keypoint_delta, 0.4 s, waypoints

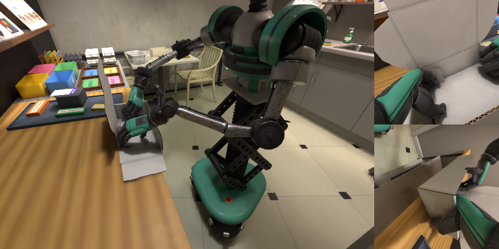R -292 448 744, -68 72 -11, 39 23 -89, 3, tips 16 39 123, 20 58 124, 4 56 123, -12 53 121, -28 58 109. L -219 443 562, -33 91 27, 92 24 31, 51, tips 15 -13 124, 21 -80 125, 4 -80 125, -13 -81 122, -27 -82 110. Base. Camera 1291, 0 57 82, 100 0 0

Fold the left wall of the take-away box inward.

R501503500498499493495497501t495530484i500484494m501496499r501500500l500500500 L527491423542478545527501552t500500501i501500500m500498500r500500500l500500500 B500500500
